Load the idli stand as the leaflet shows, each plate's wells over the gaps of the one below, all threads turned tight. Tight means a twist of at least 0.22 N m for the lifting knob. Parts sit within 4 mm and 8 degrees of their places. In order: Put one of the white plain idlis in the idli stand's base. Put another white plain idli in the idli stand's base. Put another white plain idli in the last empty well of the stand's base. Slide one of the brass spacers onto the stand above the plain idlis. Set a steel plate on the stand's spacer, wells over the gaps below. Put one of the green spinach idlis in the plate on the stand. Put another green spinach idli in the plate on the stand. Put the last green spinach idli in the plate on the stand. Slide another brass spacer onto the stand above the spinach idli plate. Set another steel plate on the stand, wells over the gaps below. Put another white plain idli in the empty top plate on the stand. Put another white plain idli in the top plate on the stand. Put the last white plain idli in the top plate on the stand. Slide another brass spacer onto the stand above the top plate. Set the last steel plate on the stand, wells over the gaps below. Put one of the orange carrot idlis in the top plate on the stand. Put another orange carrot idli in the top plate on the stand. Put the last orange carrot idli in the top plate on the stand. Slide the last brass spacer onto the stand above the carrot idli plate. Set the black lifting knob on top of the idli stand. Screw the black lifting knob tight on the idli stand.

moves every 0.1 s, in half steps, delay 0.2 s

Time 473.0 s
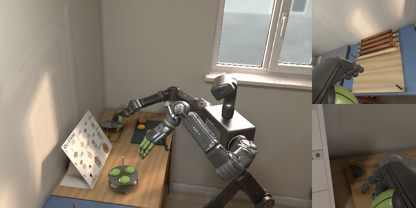C527 R438765692469591471433501575021t515522624i515572625m507543574r490540566l479539560e536716725 L503691521501600500595499533096t515512623i521394624m504394625r487393622l472396602e577684490

R474518616500532500500
R474514614501528502500e483500491
R476508607501524502500
R478502592501520502500
R484500565502512501500
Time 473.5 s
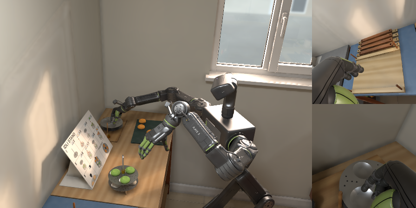C527 R430770726462591482458501591021t515521624i515572625m507543574r490540566l479539560e535717724 L503691521501600500595499533096t515512623i521394624m504394625r487393622l472396602e577684490

R489496541502508501500
R497496518
R501496504
hold
hold
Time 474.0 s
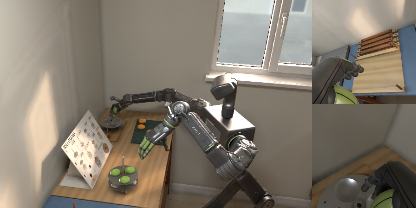C527 R426771739460591485466500594021t515521624i515572625m507543574r490540566l479539560e531718722 L503691521501600500595499533096t515512623i521394624m504394625r487393622l472396602e577684490

hold
hold
R503496497
R503494495
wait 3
R502514501
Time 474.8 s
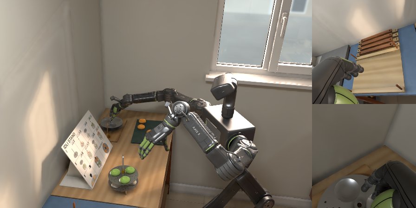C527 R426771739460591486466500594021t515521624i515572625m507543574r490540566l479539560e531718722 L503691521501600500595499533096t515512623i521394624m504394625r487393622l472396602e577684490

R504532505t501504500i500496500
R503534503t501505499m500500499r500500499l500500499
R502526499t500504500m499500500r500500501l501500500
R504514499t500504500i500496500r500500501l501500500
R504502499i500496500m500500501l500500501
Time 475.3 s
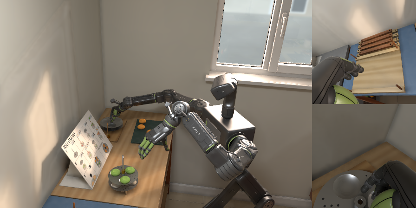C527 R426777740460591485466500594016t515525624i515569625m506543574r490540566l479539559e530720721 L503691521501600500595499533096t515512623i521394624m504394625r487393622l472396602e577684490

Rt500503500i500496500
Rt500503500i500495500
Rt500504500i500495500r500500499
Ri500495500
Rt499500500i500498499
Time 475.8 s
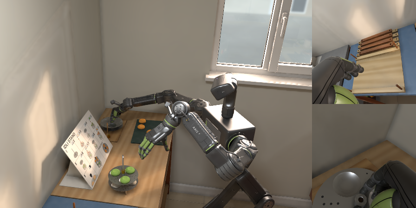C527 R426779740460591486466500594009t515530624i516564626m506543574r490540567l478539560e530720721 L503691521501600500595499533096t515512623i521394624m504394625r487393622l472396602e577684490

Rt500503499i500495498m500500498r500500498l500500498
Rm500500497r500500497l501500497
Rt501505499i501495499m500500497r500500497
Rm500500497r500500497l501501498
Rm500500497r500501498l500501498
Rr500501498
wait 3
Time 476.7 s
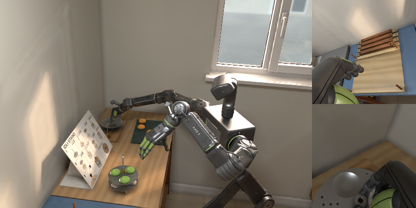C527 R426779740460591486466500594008t515530624i516562625m507544569r490541561l479540556e530720721 L503691521501600500595499533096t515512623i521394624m504394625r487393622l472396602e577684490

R524486497t500509498i501492498m500500499l500500499
R549476489t501513496i502488496m500500497r500501498l500501498
R575462473t501513496i502487496r500501497
R592452452500498500500t502513496m500500497l501501498
R593448433499490498500m500500497r500501497l500501498
R585450414498482499500l500501498
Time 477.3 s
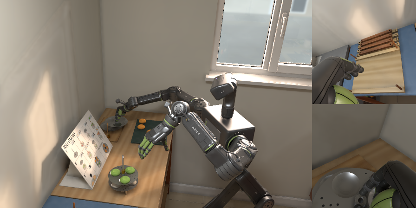C527 R438773736460591486466500594006t515531624i516561625m507544566r490542559l478541554e539716727 L503691521501600500595499533096t515512623i521394624m504394625r487393622l472396602e577684490

R575454402498474501500
R566458394500470500500m500501499
R558460389499466498500
R550460383498464499500e519502507
R541460379498462501500e504506501
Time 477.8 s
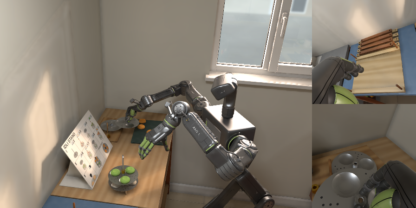C527 R459762711464591479448499585006t515531624i516562626m507544563r490543556l478542551e557708734 L503691521501600500595499533096t515512623i521394624m504394625r487393622l472396602e577684490

R532460378498460501500
R527464375499458498500
R521464375500458500500
R515464375498460501500
R511462376498462501500
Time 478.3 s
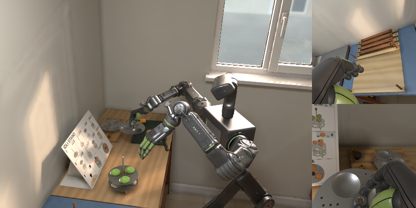C527 R469752677474591467421500561007t515531624i516562626m507545563r490543556l478542551e556709734 L503691521501600500595499533096t515512623i521394624m504394625r487393622l472396602e577684490

R506462375500462500500
R502462374500464500500
R496460376500468500500e404508439
R490458378498472501500e408502431
R485456388498476501500e414498423
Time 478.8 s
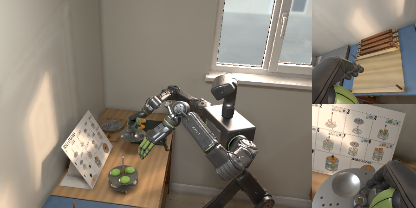C527 R471743643488591460404500529007t515531624i516562626m507545563r490543556l478542551e535714725 L503691521501600500595499533096t515512623i521394624m504394625r487393622l472396602e577684490

R481458401500482500500e428492428
R483464430e446490439
R489472455499498502500
R496488480
hold
